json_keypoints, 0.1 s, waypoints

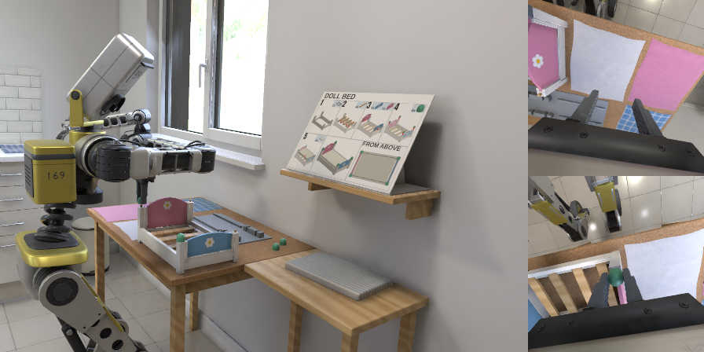R 253 113 162, -2 0 -100, -1 100 0, 25. L 348 320 242, 9 0 -100, -1 100 0, 60. Base. Camera -316 -1362 547, 60 78 -18, 80 -60 6
{"right": {"points": [254.7, 113.4, 281.9, 253.0, 90.8, 161.9, 252.7, 135.5, 161.9]}, "left": {"points": [337.3, 320.0, 361.2, 347.4, 360.2, 241.6, 348.3, 279.8, 241.7]}, "base": [0.0, 0.0, 0.000]}

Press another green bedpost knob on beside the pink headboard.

{"right": {"points": [254.6, 113.6, 281.5, 252.8, 103.4, 161.6, 252.7, 123.4, 161.5]}, "left": {"points": [336.6, 320.3, 361.2, 347.0, 360.5, 241.7, 347.9, 280.2, 241.7]}, "base": [0.2, 0.0, 0.000]}
